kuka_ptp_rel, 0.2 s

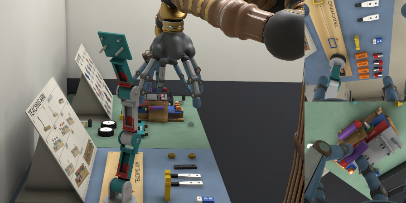R joints -48 102 111 132 -81 -65 -1, 518 -304 145, 7 -1 -100, 13 -99 2, 13, tips 0 -18 179, 130 0 171, 0 14 177, -127 0 173. L joints 75 88 -81 135 95 -98 99, 480 333 287, 0 0 -100, -78 -63 0, 195, tips 0 110 179, 110 0 179, 0 -110 179, -110 0 179. Torso joints 390. Base. Camera 506 1751 652, 2 -96 -27, -100 -2 2

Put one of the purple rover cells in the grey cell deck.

R: PTP_REL {A1 4.59, A2 0.08, A3 -1.81, A4 -3.26, A5 -3.00, A6 -0.70, A7 2.12}
R: GRIP(0.0)
L: PTP_REL {A1 0.06, A2 0.03, A3 0.10, A4 -0.03, A5 0.10, A6 -0.03, A7 -0.08}
SET_torso({t1 -0.8})
